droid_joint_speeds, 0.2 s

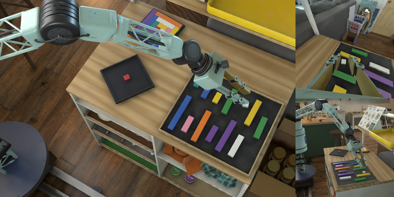R joints 54 69 61 112 -16 -99, 690 -1051 869, 19 -69 -70, -96 -26 0, 36. Torso joints 151. Base. Camera -67 -1173 2293, 35 29 -89, 51 -86 -8

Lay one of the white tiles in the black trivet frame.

[0.02, 0.15, -0.16, 0.04, 0.03, -0.06, 0.80, 0.000, 0.000, 0.000, 0.00]
